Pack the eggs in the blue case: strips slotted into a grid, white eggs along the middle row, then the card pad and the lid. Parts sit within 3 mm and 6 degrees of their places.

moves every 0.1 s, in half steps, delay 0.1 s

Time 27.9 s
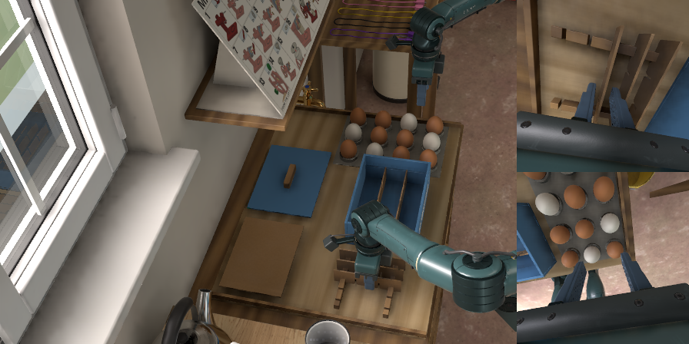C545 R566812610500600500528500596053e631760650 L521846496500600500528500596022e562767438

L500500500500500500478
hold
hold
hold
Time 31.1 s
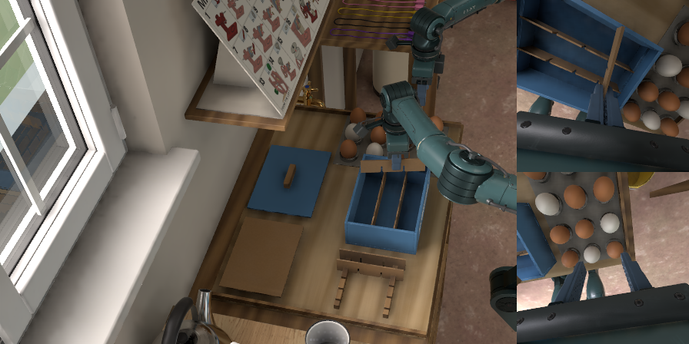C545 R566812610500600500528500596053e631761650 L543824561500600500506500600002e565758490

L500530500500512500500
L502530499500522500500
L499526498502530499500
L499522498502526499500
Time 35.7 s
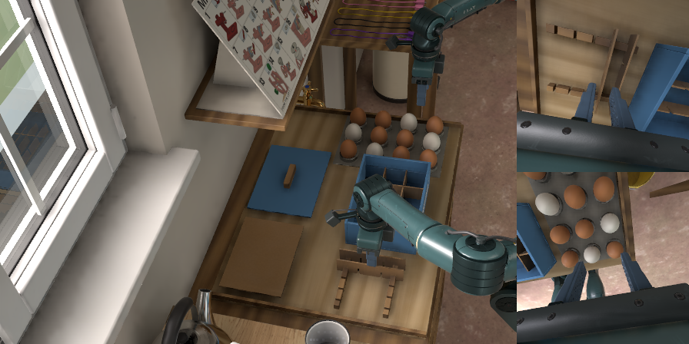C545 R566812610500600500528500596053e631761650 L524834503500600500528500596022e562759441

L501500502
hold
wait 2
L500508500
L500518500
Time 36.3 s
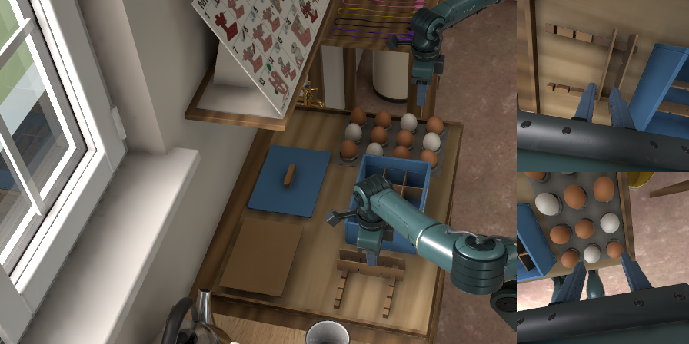C545 R566812610500600500528500596053e631761650 L524834503500600500528500596022e562759442

L501536502
L501548502
L500550500
L500542500
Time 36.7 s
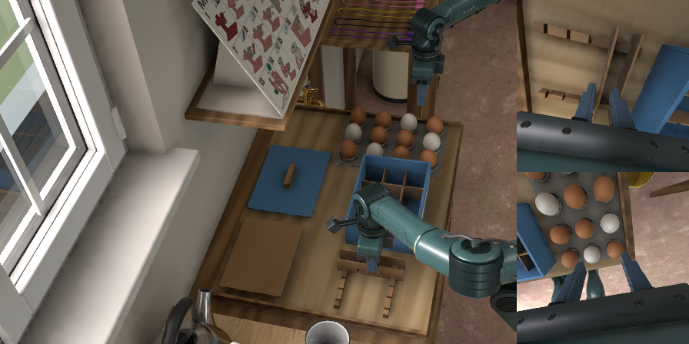C545 R566812611500600500528500596053e631761650 L524843503500600500528500596022e561764443

L500524500
hold
L500500500
L500500500500500500478
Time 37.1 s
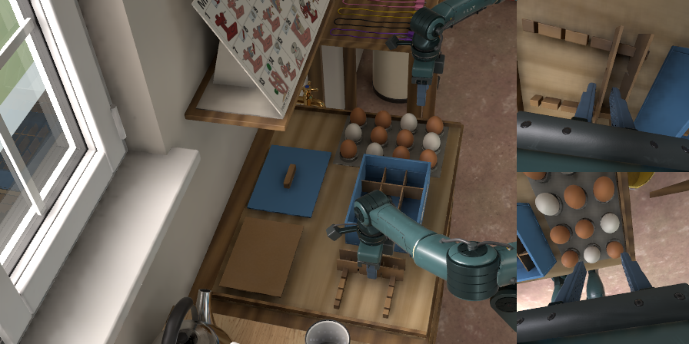C545 R566812610500600500528500596053e631761650 L524846503500600500528500596022e561766443

hold
hold
hold
hold
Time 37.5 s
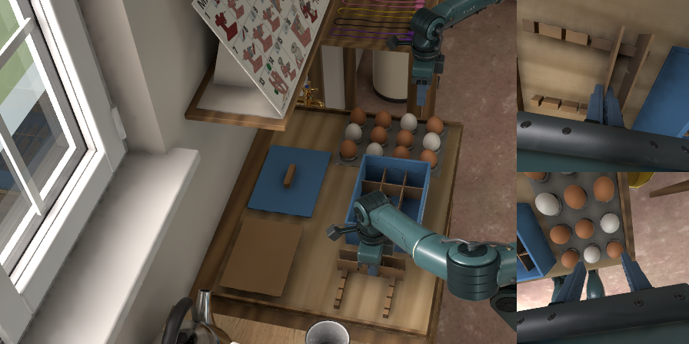C545 R566812610500600500528500596053e631761650 L524846503500600500528500596003e561766443

hold
L501498502
L501486502
L501470502
L500444500
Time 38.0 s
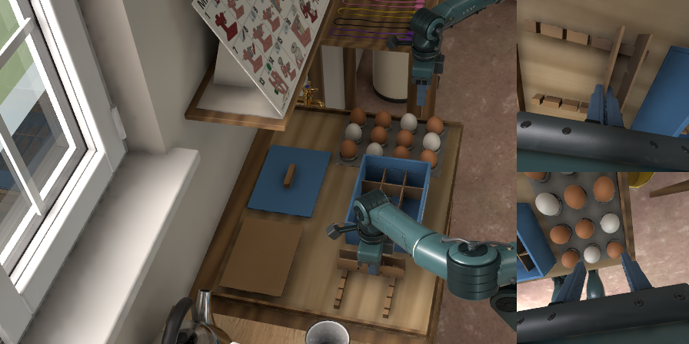C545 R566812610500600500528500596053e631761650 L524844503500600500528500596002e561765443

L501426502
L505428511
L509442523500498500500
L511450530
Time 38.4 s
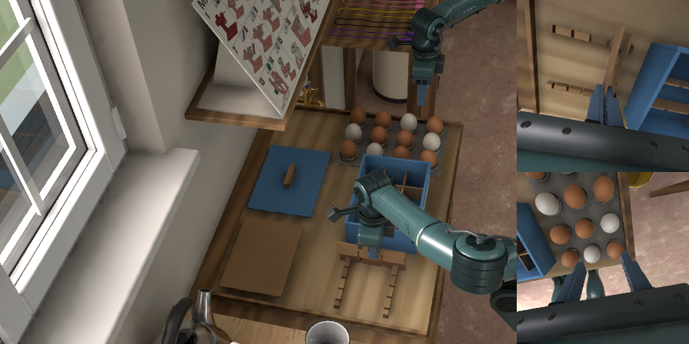C545 R566812610500600500528500596053e631761650 L525829506500600500527500596002e562758443

L513452538500496500500e498472530
L523472564499490498500e494480552
L532490595500486500500e491490576
L537502608500484500500e492498588
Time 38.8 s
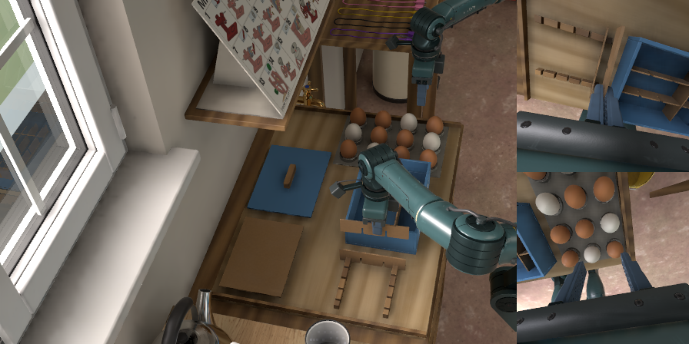C545 R566812610500600500528500596053e631761650 L529823519500600500521500598002e561754453

L538502610500484500500e498498592
L537502608500484500500
L536502602502484499500
L529502579502488499500
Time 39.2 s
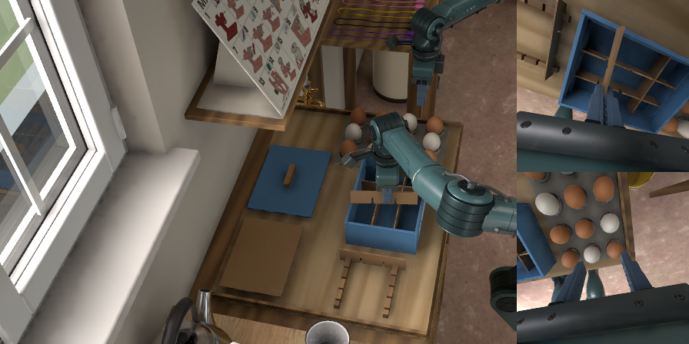C545 R566812611500600500528500596053e631760650 L537823542501600500510500600002e561754473

L519500551502492499500
L509500524
hold
hold
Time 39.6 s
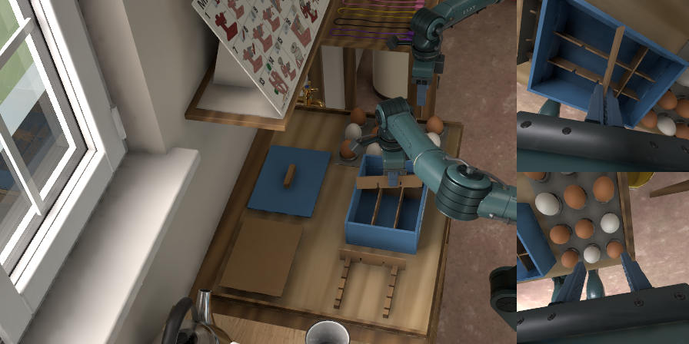C545 R566812610500600500528500596053e631760650 L539823549501600501506499600002e562755478

hold
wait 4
L499510498
L499520498
L499528498499504502500
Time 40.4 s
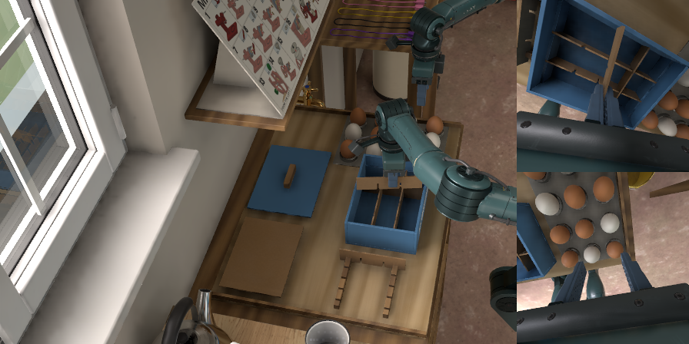C545 R566812610500600500528500596053e631760650 L539825548501600501506499600002e562756478

L499530498499510502500
L499528498500522500500
L499526498502530499500
L499524498500526500500
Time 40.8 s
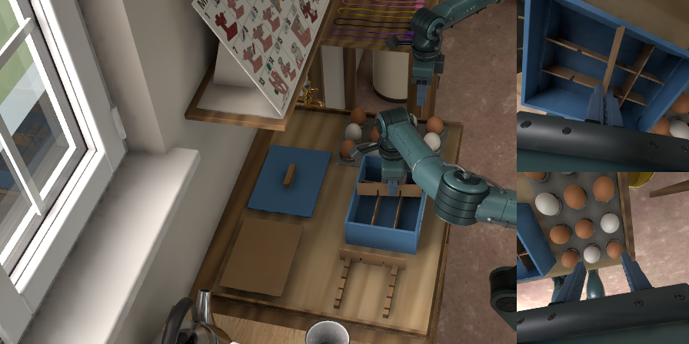C545 R566812611500600500528500596053e631760650 L539831548500600501520499598002e561760478

L500520500500516500500
L500518500500508500500
L500520500
L500524500
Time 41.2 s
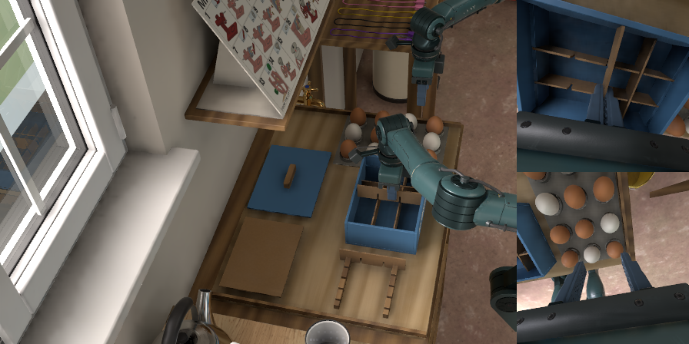C545 R566812611500600500528500596053e631760650 L539835548500600500528500596002e561762478

L500526500
L500532500
L500534500
L500528500
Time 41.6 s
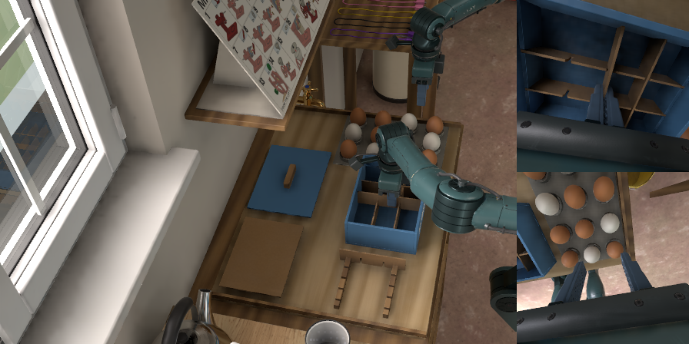C545 R566812610500600500528500596053e631760650 L539842548500600500528500596002e561766479

L500520500
L500510500
hold
hold
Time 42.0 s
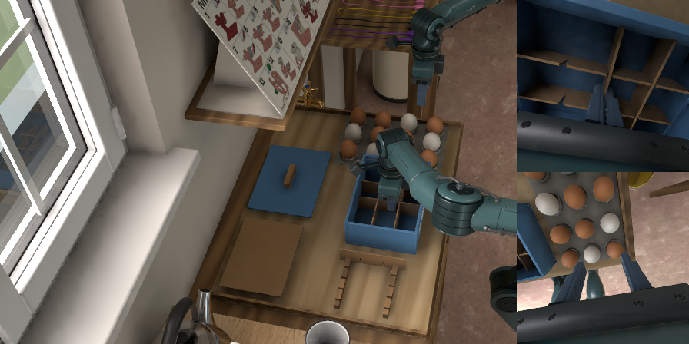C545 R566812610500600500528500596053e631760650 L539845548500600500528500596002e561767480

L500500500500500500512
hold
hold
hold
L500494500
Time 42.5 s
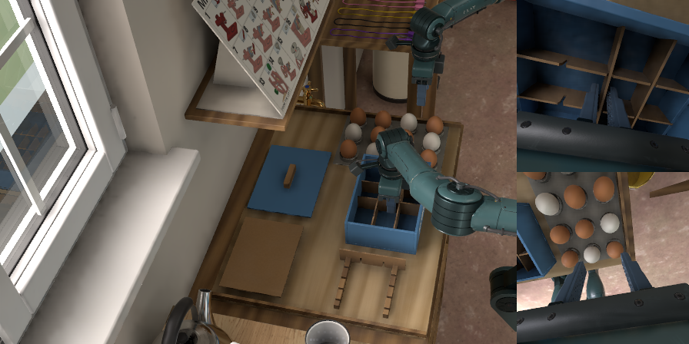C545 R566812610500600500528500596053e631760650 L539845548500600500528500596014e561767480

L500486500
L500466500
L500444500
L495428491500500500508
